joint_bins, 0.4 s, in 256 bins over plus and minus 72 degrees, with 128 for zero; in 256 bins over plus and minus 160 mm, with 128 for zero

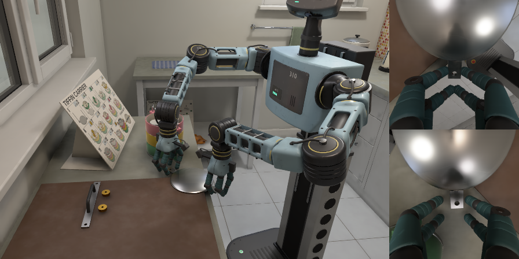R joints 95 16 -117 75 102 -66 24, 526 -72 18, 0 0 -100, 85 53 0, 36, tips 19 -26 131, 19 26 131, -19 26 131, -19 -26 131. L joints 73 41 -91 112 -106 84 -73, 407 114 18, 0 0 -100, -82 -58 0, 16, tips 18 17 130, 19 -16 130, -19 -5 128, -19 6 128. Torso joints 707. Base. Camera 775 845 636, -32 -84 -44, -94 34 2

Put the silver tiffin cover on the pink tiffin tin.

128 128 128 128 128 128 128 36 128 134 128 128 121 128 128 121 128 128 135 128 128 128 128 128 128 128 128 2 128 128 128 128 128 128 128 128 128 128 128 128 128 128 128 128
